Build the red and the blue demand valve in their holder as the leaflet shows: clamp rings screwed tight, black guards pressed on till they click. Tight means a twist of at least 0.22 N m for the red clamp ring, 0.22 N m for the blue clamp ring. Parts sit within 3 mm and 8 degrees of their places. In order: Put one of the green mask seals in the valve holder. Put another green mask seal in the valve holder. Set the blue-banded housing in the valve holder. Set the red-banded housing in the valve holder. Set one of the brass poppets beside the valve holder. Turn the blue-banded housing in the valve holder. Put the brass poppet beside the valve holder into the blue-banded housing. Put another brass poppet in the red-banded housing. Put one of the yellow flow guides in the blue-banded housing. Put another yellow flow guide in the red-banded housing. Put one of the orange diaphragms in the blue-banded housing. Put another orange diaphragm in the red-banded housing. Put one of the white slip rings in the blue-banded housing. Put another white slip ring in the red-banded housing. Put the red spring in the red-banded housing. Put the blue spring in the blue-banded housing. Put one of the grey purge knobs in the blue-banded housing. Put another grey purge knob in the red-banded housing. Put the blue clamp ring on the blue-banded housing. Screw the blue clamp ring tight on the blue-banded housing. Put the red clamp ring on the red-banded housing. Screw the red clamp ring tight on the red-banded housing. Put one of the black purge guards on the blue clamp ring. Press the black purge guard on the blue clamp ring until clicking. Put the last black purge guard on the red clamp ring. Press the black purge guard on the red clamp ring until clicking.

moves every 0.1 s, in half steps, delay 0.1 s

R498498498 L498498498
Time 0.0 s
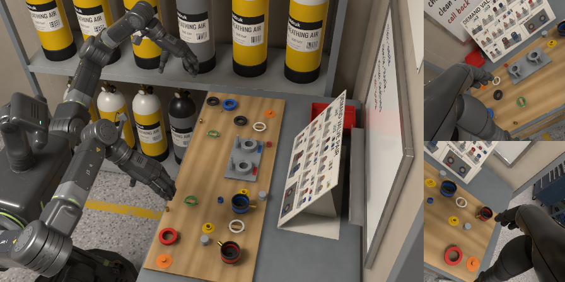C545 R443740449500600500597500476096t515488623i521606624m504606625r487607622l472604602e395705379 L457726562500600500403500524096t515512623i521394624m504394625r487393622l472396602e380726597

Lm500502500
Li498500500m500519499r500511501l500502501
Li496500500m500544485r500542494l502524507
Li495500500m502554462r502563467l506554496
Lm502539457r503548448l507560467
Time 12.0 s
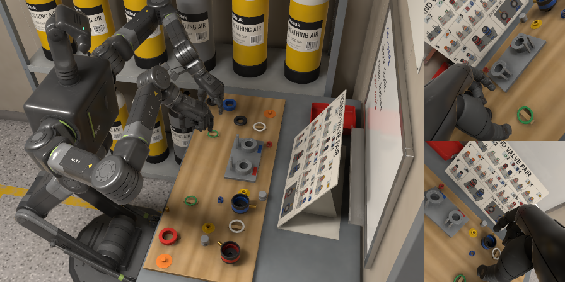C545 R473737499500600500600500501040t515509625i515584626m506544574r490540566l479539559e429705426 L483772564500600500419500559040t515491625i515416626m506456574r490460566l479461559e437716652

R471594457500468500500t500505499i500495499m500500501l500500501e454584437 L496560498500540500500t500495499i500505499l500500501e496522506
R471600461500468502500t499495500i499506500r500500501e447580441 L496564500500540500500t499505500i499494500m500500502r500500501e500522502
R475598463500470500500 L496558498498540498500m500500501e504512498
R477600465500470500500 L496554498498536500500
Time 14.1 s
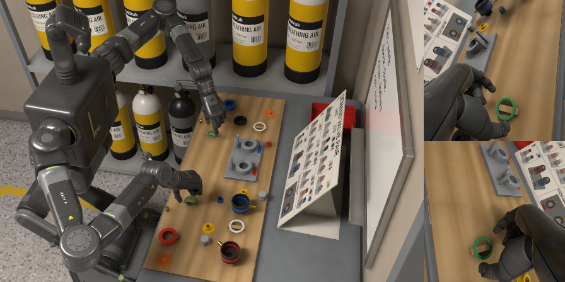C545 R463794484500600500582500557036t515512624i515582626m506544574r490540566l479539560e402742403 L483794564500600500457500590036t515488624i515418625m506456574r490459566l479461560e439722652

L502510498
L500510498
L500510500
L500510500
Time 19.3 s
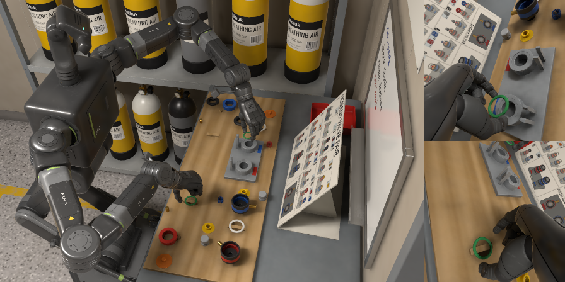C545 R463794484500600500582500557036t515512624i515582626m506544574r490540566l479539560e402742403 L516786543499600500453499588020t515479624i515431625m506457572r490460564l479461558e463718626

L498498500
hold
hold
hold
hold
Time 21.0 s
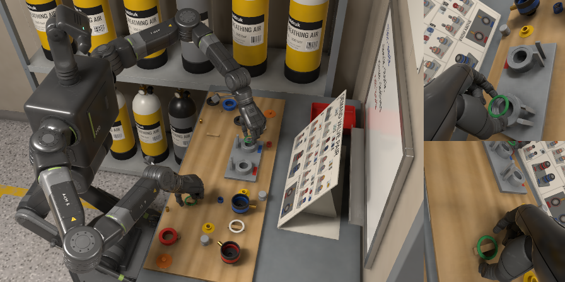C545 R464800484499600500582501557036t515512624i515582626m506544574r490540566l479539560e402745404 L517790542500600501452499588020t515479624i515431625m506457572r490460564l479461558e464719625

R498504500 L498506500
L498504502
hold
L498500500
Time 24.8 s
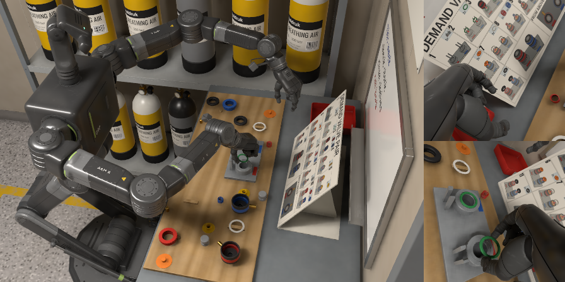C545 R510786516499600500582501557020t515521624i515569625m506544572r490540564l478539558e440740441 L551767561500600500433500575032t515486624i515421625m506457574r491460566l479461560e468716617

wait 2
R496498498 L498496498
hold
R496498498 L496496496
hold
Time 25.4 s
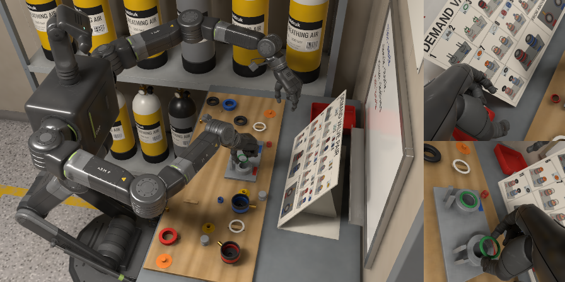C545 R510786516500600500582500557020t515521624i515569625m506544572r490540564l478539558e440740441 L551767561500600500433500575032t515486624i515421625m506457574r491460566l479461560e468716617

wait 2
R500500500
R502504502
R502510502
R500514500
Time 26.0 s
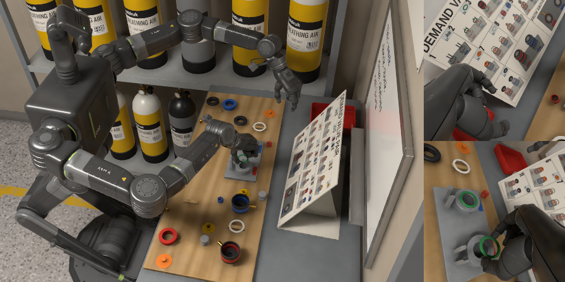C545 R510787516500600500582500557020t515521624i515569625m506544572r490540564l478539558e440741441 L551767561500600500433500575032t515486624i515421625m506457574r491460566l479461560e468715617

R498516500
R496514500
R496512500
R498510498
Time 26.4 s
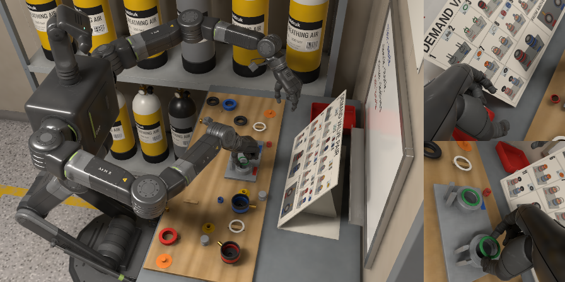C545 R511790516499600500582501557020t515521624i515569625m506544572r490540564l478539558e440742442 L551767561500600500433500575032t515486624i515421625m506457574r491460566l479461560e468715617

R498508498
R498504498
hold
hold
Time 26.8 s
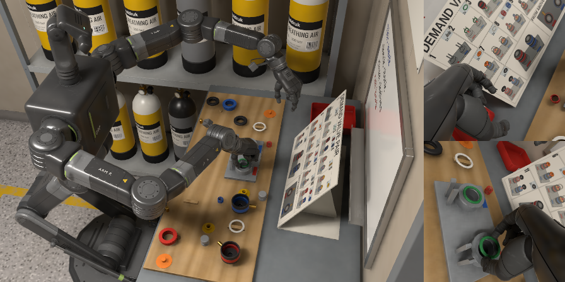C545 R511792516500600500582501557020t515521624i515569625m506544572r490540564l478539558e440744442 L551767561500600500433500575032t515486624i515421625m506457574r491460566l479461560e468715617

hold
Lt500505500i500494500
Rt499500500i500499500 Lt500511500i500488500
Rt500499500i500501500 Lt500511500i500489500
Rt500498500i500502500
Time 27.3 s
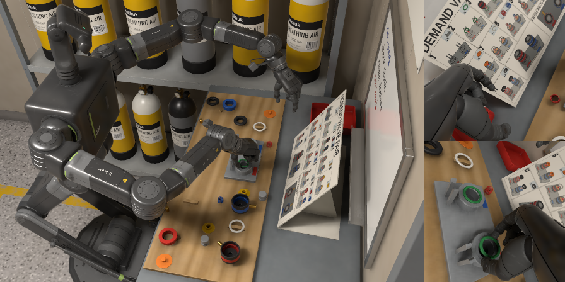C545 R511792516500600500582500557021t514521624i515569625m506544572r490540564l478539558e440744442 L551767561500600500433500575044t515493624i515412625m506457574r491460566l479461560e468715617

Rt500497500i500503500
Rt500497500i500503500
Rt501492500i500510500m500500501r500500501l500500501
Rt501487500i500515500
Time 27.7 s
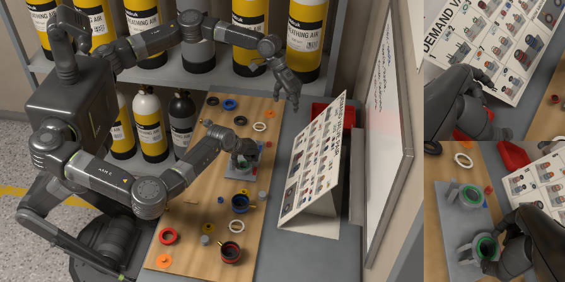C545 R511792516500600500582500557026t514517624i515573625m506544572r490540564l478539558e440744442 L551767561500600500433500575050t515498624i515409625m506457574r491460566l479461560e468715617

Rt500486500i500516500m500500502r500500502
Rt500491500l501500501
Ri500505500
hold
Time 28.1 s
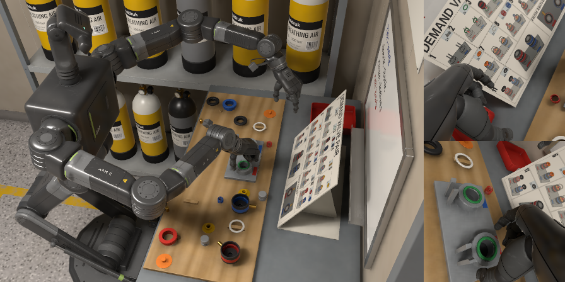C545 R511792516500600500582500557050t515502624i515590625m506544574r490540566l479539559e440744442 L551767561500600500433500575050t515498624i515409625m506457574r491460566l479461560e468715617

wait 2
R498494500 L496494496500502500500
R498486498 L492490490500504500500
R494476488500502500500e498482490 L485488478500508500500
R491468470500504500500 L477486459500512500500
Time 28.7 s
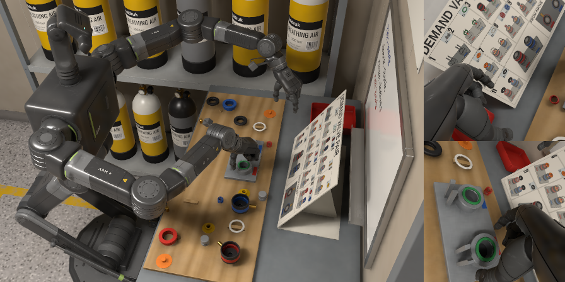C545 R511791516500600500582500557050t515502624i515591625m506544574r490540566l479539559e440743442 L550766560500600500435500576050t515498624i515409625m506457574r491460566l479461560e468715616

R487464446500506500500 L467488439500518500500
R484466422500506500500 L458490421500522500500e509488474
R482472404500508500500 L450492411500526500500
R481478397500508500500 L446494405500528500500
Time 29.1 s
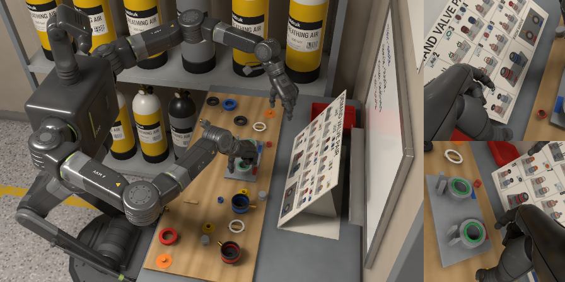C545 R508785504500600500585500553050t515502624i515591625m506544574r490540566l479539559e437739434 L544765547500600500445500584050t515498624i515409625m506457574r491460566l479461560e469714614

R479482397500508500500 L446498405500528500500
R479486395500508500500e448490437 L446500405500528500500
R479490395500508500500e445488441 L448500405500528500500
R479490395500510500500 L446504405500528500500
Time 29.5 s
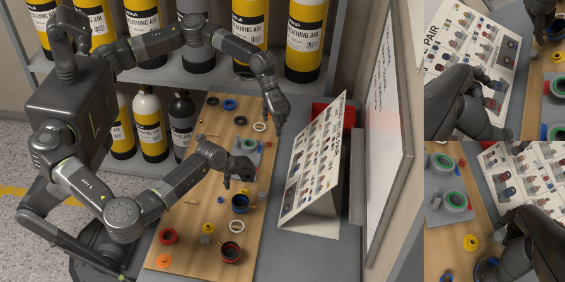C545 R505782484500600500588500548050t515502624i515591625m506544574r490540566l479539559e427738420 L534764528500600501463499593050t515498624i515409625m506457574r491460566l479461560e471714607

R479492395500510502500 L448506405500528500500e511506442
R481494395500508502500 L448508407498528500500e512506438
R481498397500508500500 L448510407498528500500e510510434
R481498397500508500500 L448514407500528500500e508518428
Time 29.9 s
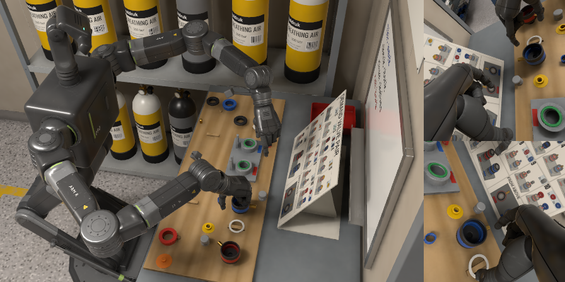C545 R501781462500600500590500543050t515502624i515591625m506544574r490540566l479539559e415737410 L524766509500600501482500598050t515498624i515409625m506457574r491460566l479461560e473714595

R479500397500508500500 L448518409500528500500e506522424
R479502395500508500500 L448522409500528500500e502520418
R480504403500508500500 L450526411498528500500e498524418
R484506416500508500500 L452534413498528500500e494532412
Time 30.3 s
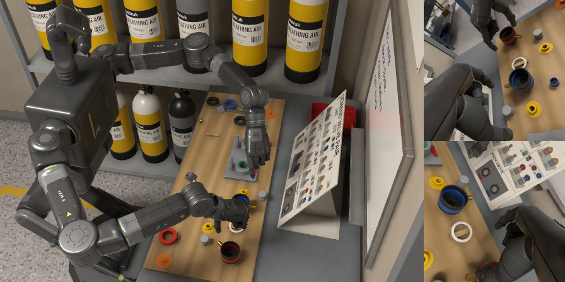C545 R497781441500600500593500537050t515502624i515591625m506544574r490540566l479539559e404736403 L514771490500600501501499600050t515498624i515409625m506457574r491460566l479461560e475718581

R488508438498506500500 L458542427498526500500
R491510460498504500500 L465546443500524500500
R494508482 L477544463500518500500
L486536482500512500500
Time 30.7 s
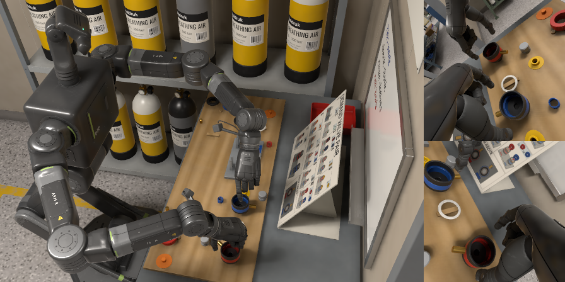C545 R495784429500600500594500534050t515502624i515591625m506544574r490540566l479539559e398736400 L506779475500600501519499598050t515498624i515409625m506457574r491460566l479461560e473724565

L494522496498506498500
hold
hold
R498496502 L498498502500500500500
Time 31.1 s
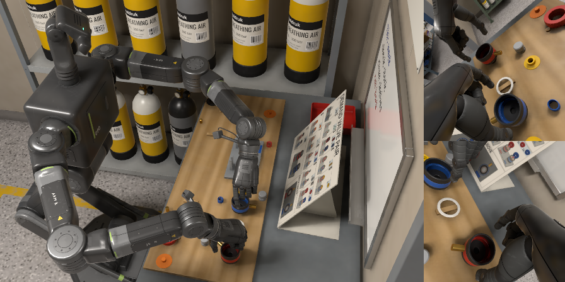C545 R495784429500600500594500534050t515502624i515591625m506544574r490540566l479539559e398737400 L505784474500600500523500597050t515498624i515409625m506457574r491460566l479461560e472729561

hold
hold
hold
hold
R500496504 L500496506
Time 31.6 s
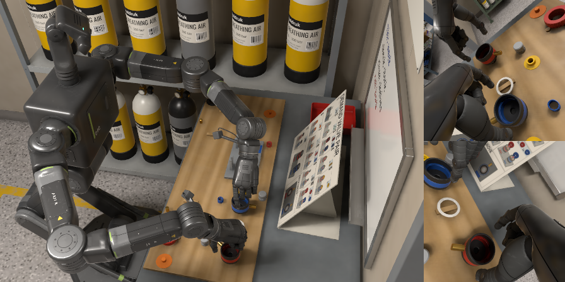C545 R495784429500600500594500534050t515502624i515591625m506544574r490540566l479539559e398737400 L505784473500600500523500597050t515498624i515409625m506457574r491460566l479461560e472729561

R500496506 L500498508
hold
L498498504
R498498504
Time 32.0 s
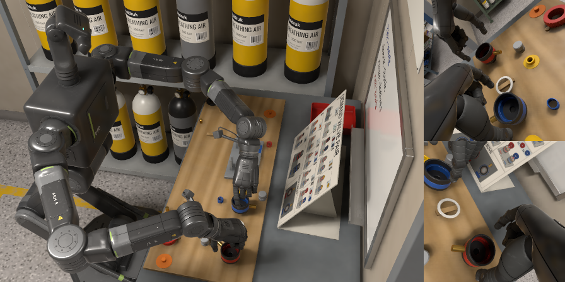C545 R495784429500600500594500534050t515502624i515591625m506544574r490540566l479539559e398736400 L505784474500600500523500597050t515498624i515409625m506457574r491460566l479461560e472729562

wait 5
L498498502500498500500
L498498502500494500500
L498498502500486500500
L498498504500478500500
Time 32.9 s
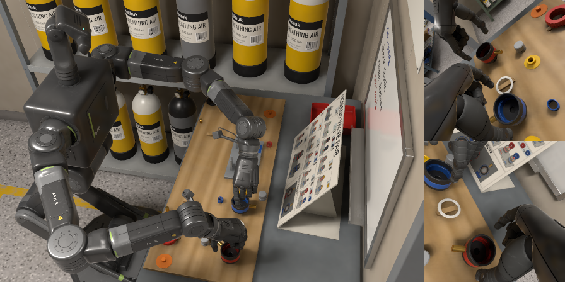C545 R495784429500600500594500534050t515502624i515591625m506544574r490540566l479539559e398737400 L505784474500600500520500598050t515498624i515409625m506457574r491460566l479461560e472728562

L498498504500470500500e505478522
L498498502500464500500
L498500502498460500500
L498500502498460498500
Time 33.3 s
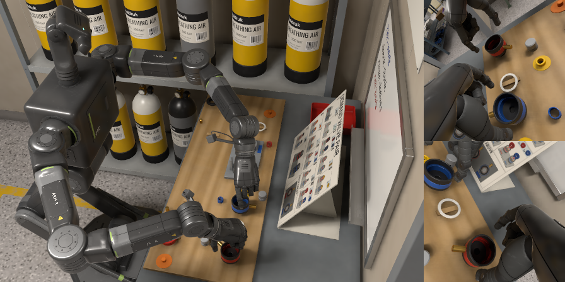C545 R495784429500600500594500534050t515502624i515591625m506544574r490540566l479539559e398737400 L505784474500600501499499600050t515498624i515409625m506457574r491460566l479461560e473725566

L498500504500458498500
L496500502500458500500e494452494
L498500502500458500500
L498500502500458500500
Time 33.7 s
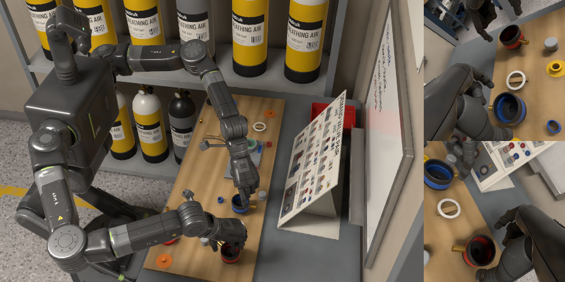C545 R495784429500600500594500534050t515502624i515591625m506544574r490540566l479539559e398737400 L505785474500600500470500595050t515498624i515409625m506457574r491460566l479461560e473717568

L498500502500458500500e492474484
L498500502500458500500e496492488
L498500502498458500500e500506492
L498500502498458500500
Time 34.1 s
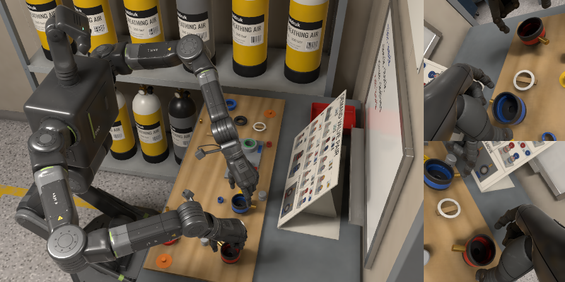C545 R495784429500600500594500534050t515502624i515591625m506544574r490540566l479539559e398737400 L505785474500600501444499583050t515498624i515409625m506457574r491460566l479461560e471710566

L498498502500458500500e498508484
L496500500500458500500
L498502500500456500500
L500498502500458500500
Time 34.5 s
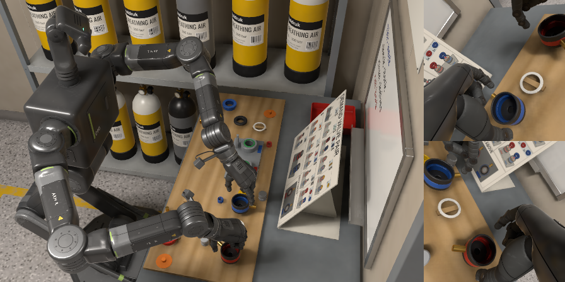C545 R495784429500600500594500534050t515502624i515591625m506544574r490540566l479539559e398737400 L505786474500600500423500563050t515498624i515409625m506457574r491460566l479461560e471711564

L498500504500462500500
L498500504500468500500e496512482
L498500502500478498500
L498500502500486500500e502522494
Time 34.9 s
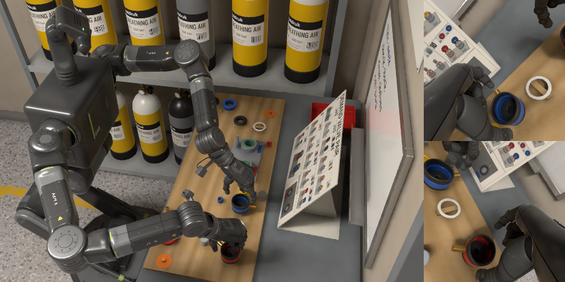C545 R495784429500600500594500534050t515502624i515591625m506544574r490540566l479539559e398737400 L505786474500600500409500542050t515498624i515409625m506457574r491460566l479461560e470711559

L498502502
L500508502e504524500
L498512502e504526500
L498516502e504528500
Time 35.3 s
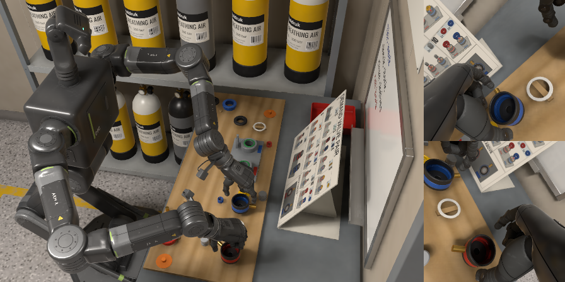C545 R495784429500600500594500534050t515502624i515591625m506544574r490540566l479539559e398737400 L505788474500600500408499539050t515498624i515409625m506457574r491460566l479461560e470714559

L498516502
L500516504
L498510504
L498508504
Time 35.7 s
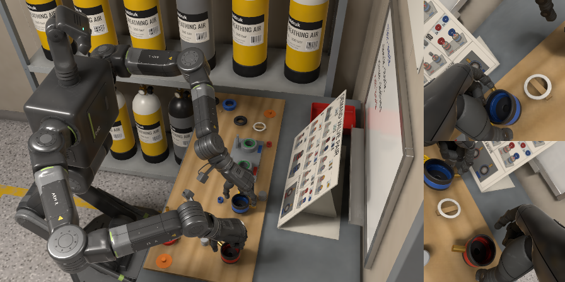C545 R495784429500600500594500534050t515502624i515591625m506544574r490540566l479539559e398737400 L505791474500600500408499539050t515498624i515409625m506457574r491460566l479461560e471718559

hold
hold
hold
Lt500495500i500504500
Lt500490500i500510500
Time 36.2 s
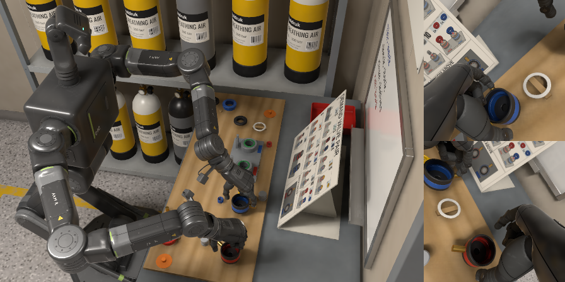C545 R495784429500600500594500534050t515502624i515591625m506544574r490540566l479539559e398737400 L505792474500600500408499539050t515498624i515409625m506457574r491460566l479461560e471719559

Lt500486500i500513500
Lt500494500i500505500r500500499
Lt500501500r499500500
Lt500498500i500505500
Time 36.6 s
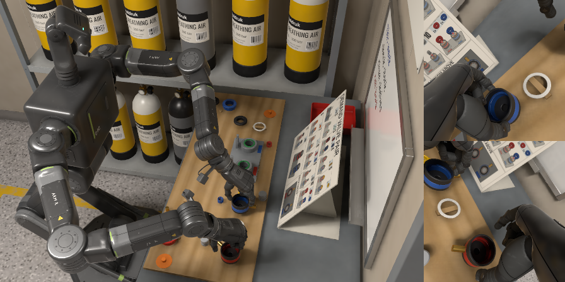C545 R495784429500600500594500534050t515502624i515591625m506544574r490540566l479539559e398737400 L505792474500600500408500539036t515488624i515418625m506457574r490460566l479461560e471719559

Lt501492500i501510500m500500497r500499498l500499498
Lt501488499i501512499r500500497l501500497
L498496502m500500497r500500497l501500497
L498490502t500487499i501512499m500500497r500500497l501499498
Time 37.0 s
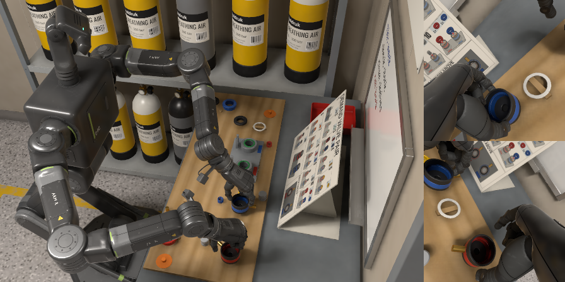C545 R495784429500600500594500534050t515502624i515591625m506544574r490540566l479539559e398737400 L505792474500600500408500539034t515488624i515420625m506457571r490460564l479461557e471719559

L498478504500498500500t500488499m500500497r500500497l501500498
L502462514500492500500m500500497r500500497l500500498
L503450532500484500500m500500497r500500497l500500498
L509448560500476500500
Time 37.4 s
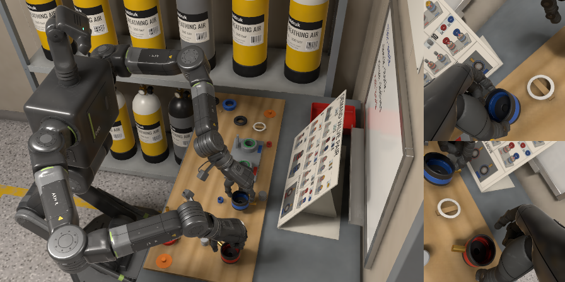C545 R495784429500600500594500534050t515502624i515591625m506544574r490540566l479539559e398737400 L505787475500600501407499536034t515487624i515420626m506456568r490460560l479460554e471717560

L514452586500470500500m500500497r500499497l500499498e507458558
L517464606500466500500e506460566
L517472612500466500500
L517480612500466500500m500499498r500499499l500499499
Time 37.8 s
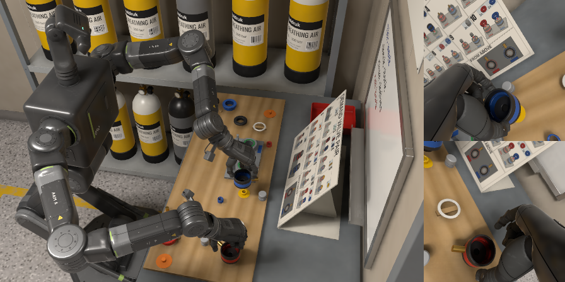C545 R495784429500600500594500534050t515502624i515591625m506544574r490540566l479539559e398736400 L508779493500600500401500515034t515487624i515420626m506456564r490459557l478459552e472709571

L517486614500466500500
L517490614502466500500e496484574
L519494617502464502500t501488499r499499499e494488570
L519496617500464502500e492494572
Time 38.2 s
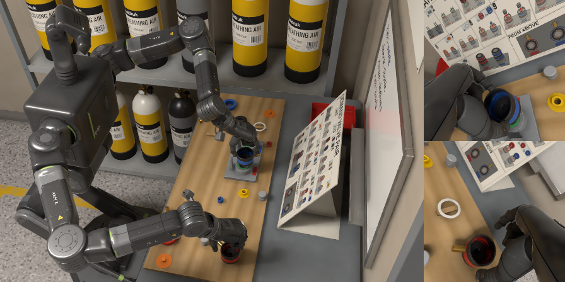C545 R495784429500600500594500534050t515502624i515591625m506544574r490540566l479539559e398736400 L512777515500600500400500492035t515487624i515420626m506455563r490458556l478458551e472706587

L517498614500466500500e490498570
L515504602502470500500e491502558
L512508584502476500500e491504548
L509510558500482500500e493502532
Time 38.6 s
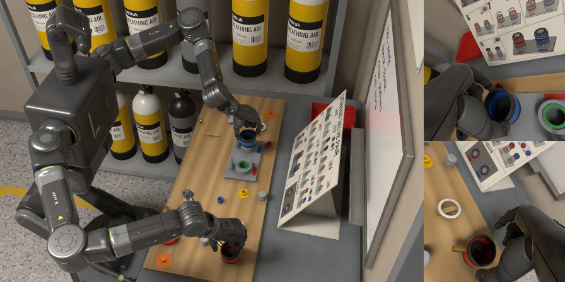C545 R495784429500600500594500534050t515502624i515591625m506544574r490540566l479539559e398737400 L515777536500600500405500470035t515487624i515420626m506455563r490458556l478458551e470705601

L505512536500488500500
L502506516
L498504508502498500500
L498498502
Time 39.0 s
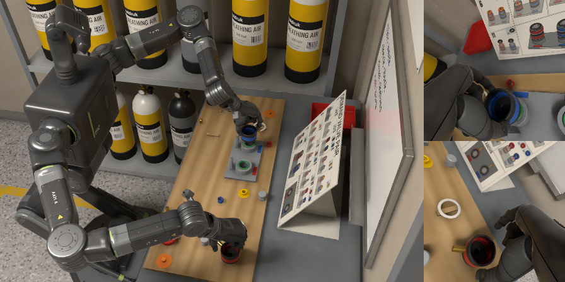C545 R495784429500600500594500534050t515502624i515591625m506544574r490540566l479539559e398736400 L516779543500600500407500463035t515487624i515420626m506455563r490458556l478458551e470706606

hold
hold
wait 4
R498504502 L500502502
R498510502 L500508502
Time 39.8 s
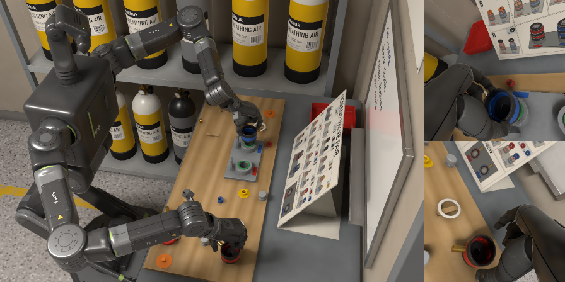C545 R495784429500600500594500534050t515502624i515591625m506544574r490540566l479539559e398736400 L516779543500600501407500463035t515487624i515420626m506455563r490458556l478458551e470706605

R498520502 L500514502
R498524502 L500518502
R498526502 L500520502
R498522502 L498520502
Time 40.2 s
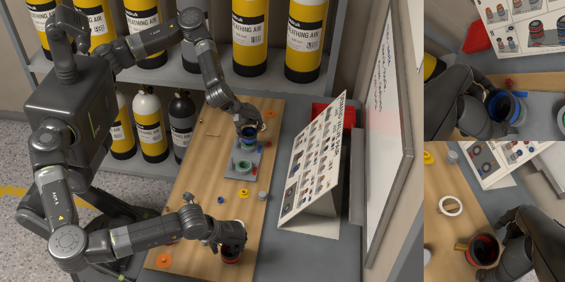C545 R495788429500600500594500534050t515502624i515591625m506544574r490540566l479539559e398738400 L517782543500600501407500463035t515487624i515420626m506455563r490458556l478458551e470708605

R500518502 L498516502
R500510502 L498512502
R498504502 L498508502
L498506502
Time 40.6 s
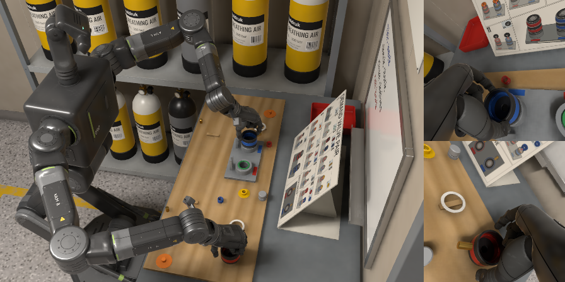C545 R495792429500600500594500534050t515502624i515591625m506544574r490540566l479539559e398739401 L517786543500600501407500463035t515487624i515420626m506455563r490458556l478458551e471710605

hold
hold
Rt500504500i500496500 Lt501491499i501509499r500499500
Rt500510500i500491500 Lt500497500i500503500r500499500
Rt500513500i500487500 Lt500501500i500499500r500501500
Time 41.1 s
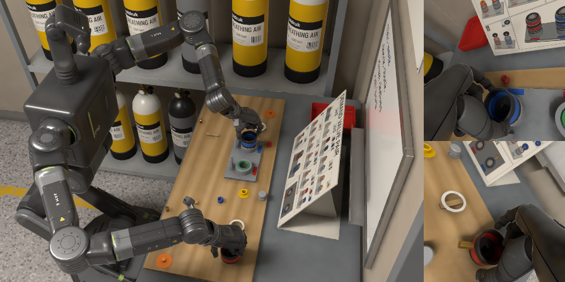C545 R495792429500600500594500534049t515503624i515590625m506544574r490540566l479539559e398740401 L517787543500600500407500463035t515487624i515420626m506455563r490458556l478458551e471710604

Rt500504500i500497500 Lt500501500i500499500r500501500
Rt500507500i500494500m500500498r500500498l500500499 Lt500502500i500498500
Rt501511499i501489499m500500497r500500497l500500497 Lt500502500i500498500
Rm500500497 Lt500505500i500494500m500500502r500500501l500501501
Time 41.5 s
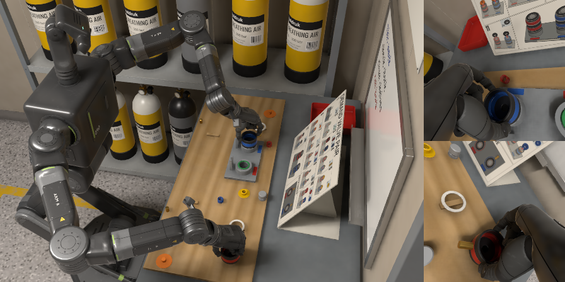C545 R495792429500600500594500534035t515512624i515581625m506544573r490540565l479539559e398740401 L517787543500600501407500463038t515490624i515418626m506455563r490458556l478458551e471710604

Rt500512499i501488499m500500497r500500497l501500497 Lt500506500i500493500m500501506r500502503l500502504
Rm500500497r500500497 Lr500501506l500501503
Rm500500497l501501498 Lm500500506r500501504l501502503
Rm500500497r500500497l500500498 Lm500500506l501502503
